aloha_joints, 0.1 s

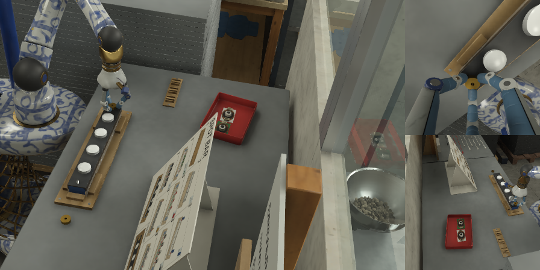R joints 102 -40 68 129 39 73 118, 346 -44 68, 0 0 -100, -99 -16 0, 22, tips 0 -19 146, 16 9 146, -17 10 146. Torso joints 408. Base. Camera 653 -1353 1110, 0 76 -65, 99 8 10
[1.775, -0.706, 1.181, 2.245, 0.673, 1.281, 2.054, 0.15, 0.000, -0.019, 0.146, 0.016, 0.009, 0.146, -0.017, 0.010, 0.146, 0.408, 0.000, 0.000, 0.000]

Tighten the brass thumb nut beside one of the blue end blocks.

[1.770, -0.700, 1.179, 2.243, 0.667, 1.278, 2.038, 0.16, 0.000, -0.020, 0.146, 0.017, 0.009, 0.146, -0.017, 0.010, 0.146, 0.408, 0.000, 0.000, 0.000]
